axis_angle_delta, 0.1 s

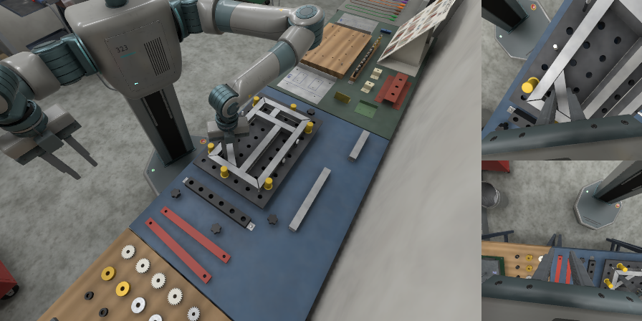R 425 -316 256, 0 1 -100, -24 97 1, 38. L 508 80 59, 0 0 -100, 46 89 0, 24. Base. Camera 913 -157 755, -44 30 -85, 60 80 -2

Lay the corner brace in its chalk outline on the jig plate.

right position: 0.0 0.0 0.0; rotation: -0.86 0.50 -0.01 0.1
left position: 0.1 0.0 -0.1; rotation: -0.36 0.92 -0.16 0.1; gripper: 3.6
base: 0.0 0.0 0.0
